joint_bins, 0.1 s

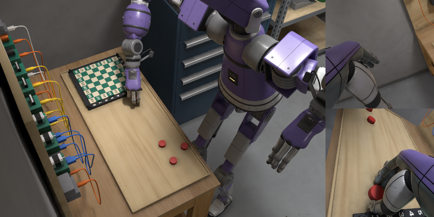R joints 46 94 -77 121 100 -14 -46, 285 -308 21, 1 1 -100, 64 77 2, 35, tips 16 22 125, 24 72 125, 6 72 126, -10 40 67. L joints 84 108 -26 123 106 -86 24, 301 385 433, 0 0 -100, -100 0 0, 96, tips 15 12 123, 21 -106 124, 4 -106 125, -13 -107 122. Torso joints 495. Base. Camera 914 570 1260, -42 -47 -77, -76 65 2

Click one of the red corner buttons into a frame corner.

128 128 128 128 128 128 128 95 128 128 128 128 128 128 128 128 128 128 128 128 128 128 128 128 128 128 128 255 128 128 128 128 128 128 128 128 128 128 128 128 128 128 128 128
